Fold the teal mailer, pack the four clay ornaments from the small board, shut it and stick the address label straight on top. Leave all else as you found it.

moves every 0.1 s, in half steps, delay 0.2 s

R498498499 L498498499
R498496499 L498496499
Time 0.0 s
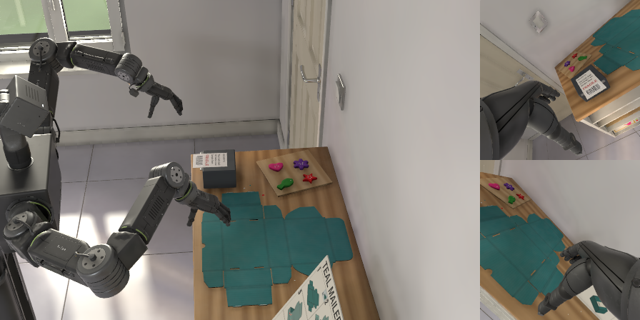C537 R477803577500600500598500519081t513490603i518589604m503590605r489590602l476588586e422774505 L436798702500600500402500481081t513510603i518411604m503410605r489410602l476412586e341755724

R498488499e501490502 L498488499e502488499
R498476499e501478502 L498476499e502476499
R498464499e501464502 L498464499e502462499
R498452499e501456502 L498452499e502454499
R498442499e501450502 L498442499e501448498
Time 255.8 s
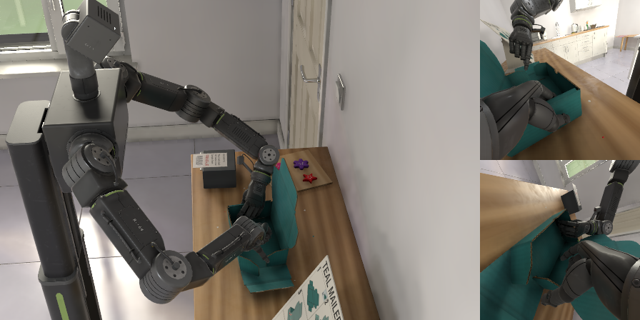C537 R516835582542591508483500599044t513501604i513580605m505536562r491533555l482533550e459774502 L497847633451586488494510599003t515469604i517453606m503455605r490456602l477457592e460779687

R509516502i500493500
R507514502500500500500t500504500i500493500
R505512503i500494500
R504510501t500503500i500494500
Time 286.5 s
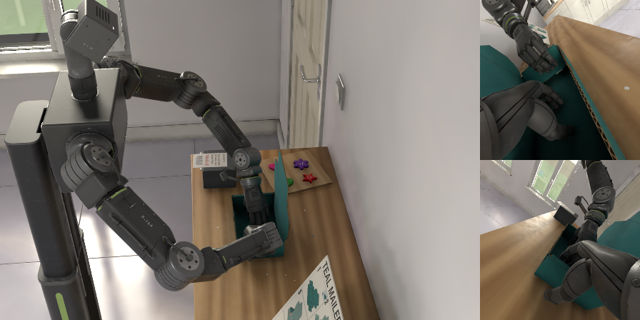C537 R504843591485598513491486599055t513506604i518573605m503574605r490573602l477575592e464781515 L507850627499600500472500596042t513488605i518433606m503434605r489434602l477432592e457773697

R497506497494498516500t500505500i500499500m500499500 Lt501492499
R495508497493496525500t500505500i500501500m500499500l500496500 Li500505500
R498508499491496527500t500504500l500496500
R500508500491498526500t500504500l500496500
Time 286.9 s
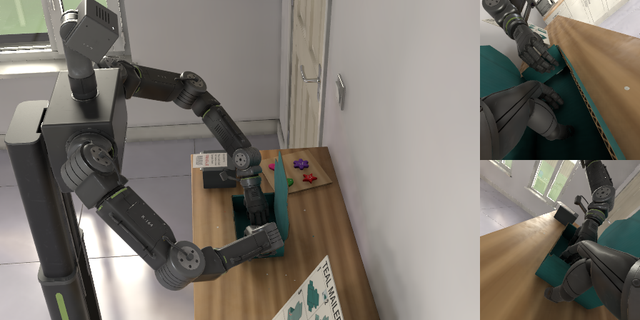C537 R503844591480597511491487599051t513510604i518573605m503574605r490574602l477571592e466781518 L507850627499600499472500596042t513488605i518433606m503434605r489434602l477432592e457773697

R504506501492498523500t500504500r500499500l500501500 Lt501491499i500506499
R505506503492498521500r499500500
R505506503493498519500t500503500r500501500
R503506503494498516500t500503500
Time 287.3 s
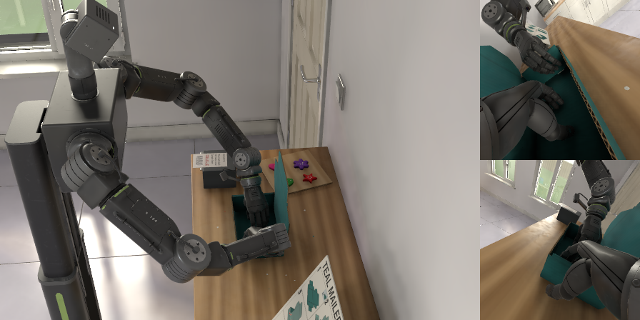C537 R503844590465593506491490599046t513515604i518574605m503573605r490573602l477570592e469781524 L507850627499600499472501596041t513488604i518434605m503434605r489434602l477432592e457773697

R501506504495500512500
Rt500503500 Li500499500
R502502501499500502500
Rt499503500 Li500498501
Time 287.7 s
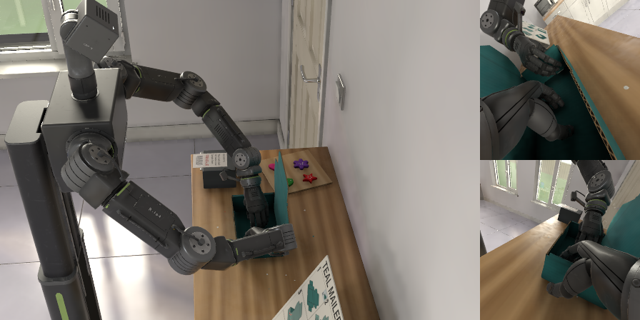C537 R503845591456590503491493599044t513518604i518574605m503574605r490575602l477572592e471781529 L506850627499600500472500596039t513487604i518438605m503433605r489434602l477432592e457773697

Lt501492500i500497501
Rt500502500 Li499496501
Rt500502500
Rt500502500 Li499495500
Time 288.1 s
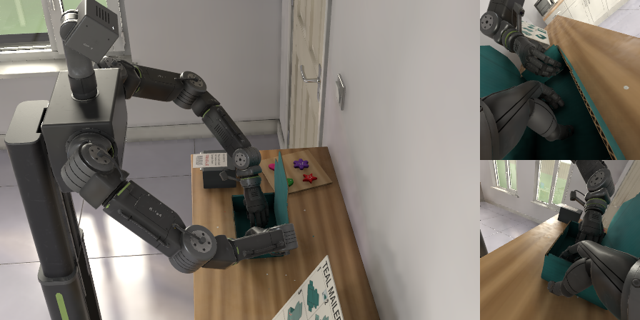C537 R503845591456590502491493599040t513521604i518574605m503574605r490575602l477572592e471781529 L506850627499600499472500596039t512487605i518438605m503433605r489434602l477432592e457773697

Rt500502500 Li500494500m499497503
Rt500502500 Lt502493500
Rt500502500 Li500496500
Rt500502500
Rt500502500 Li500501500
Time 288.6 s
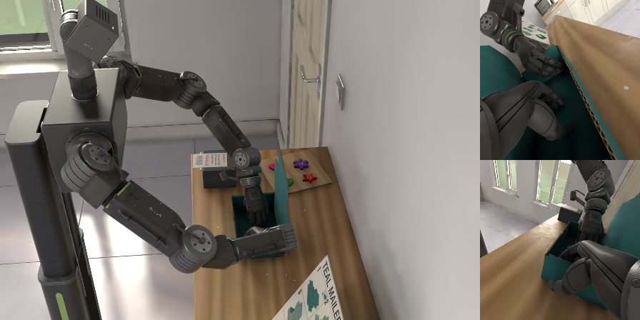C537 R503845591456590502491493599038t513523604i518574605m503574605r490575602l477572592e471781529 L506850627499600500472500596042t513487605i517433605m503434605r489434602l477432592e457773697

Rt500502500 Li500502500
Lt502492499m500496502
Rt500499500i500499500m500499500
Rt501510496i500492500m500496499r500498500
Rt502523490i500485499m500492499r500496500l500499500
Rt504532482i499479497m500488498r500495500l500498500 Lt501492499i500501500
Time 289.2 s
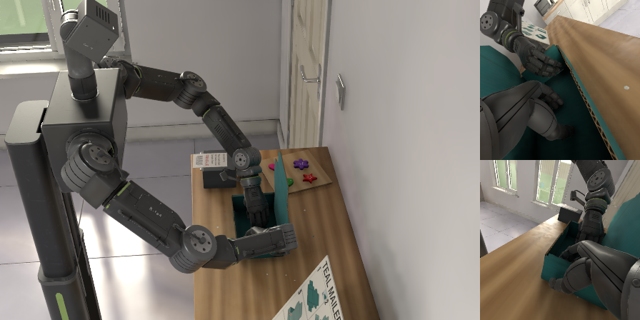C537 R503845591456590502491493599033t513527604i518572605m503573605r490575602l477572592e471781529 L507850627499600500472500596041t513487605i517433605m504434605r489434602l477432592e457773697

Rt503525486r500495500
R501500502t503525486i499483496m500489498r500495500l500498500
Ri500482496r500495499l500498500 Li501501500
Ri500482496m501489498r500495499
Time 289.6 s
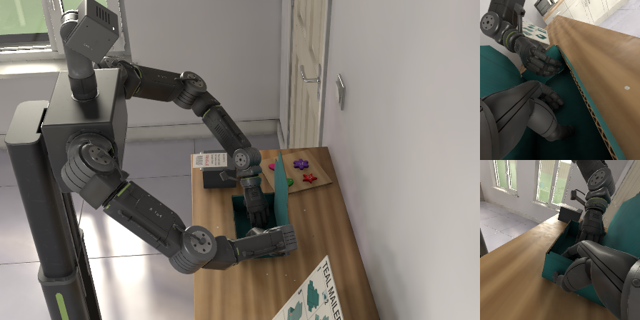C537 R503845591456590502491493599017t514537600i517565605m503567605r490569602l477570592e471782529 L507850627499600500472500596041t513488604i517434605m504435605r489434602l477432592e457773697

Rt503525486i500482496r500495499l500498500 Lm499496502
Rr500496500l500498500 Lt501491499
hold
Rt503526485r500496500l500498500 Lm498495503
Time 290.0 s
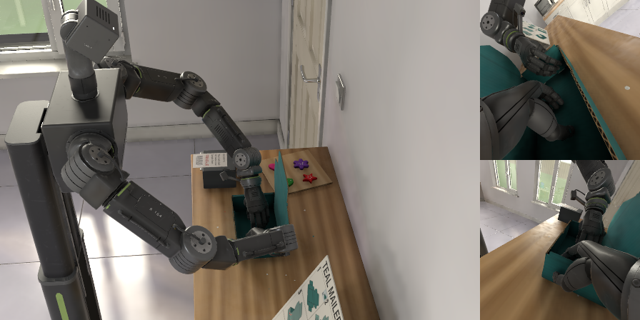C537 R503845591456590502491493599015t514537601i517563605m504566605r490567602l477567592e471781529 L507850627499600500472500596041t513488604i518434605m504434605r489434602l477432592e457773697

R501504502501500502500l500498500 Lt501490500
R501512502499500504500 Li500501501
R499520502498500507500e509498523 Lt501490500
R499526504496500509500e511498530 Lt501490499
